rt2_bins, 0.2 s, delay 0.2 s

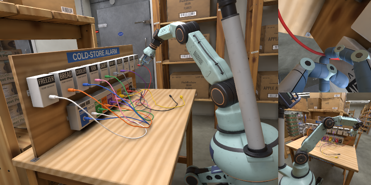R 534 -418 210, 57 1 -82, 82 1 57, 15, tips 0 27 102, 9 4 141, -8 4 141. Base. Camera 43 893 371, 37 -89 -26, -93 -36 -8

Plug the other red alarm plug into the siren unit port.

0 138 128 131 128 128 128 255 128 128 128 128 130 128 128 128 128 128 128 128
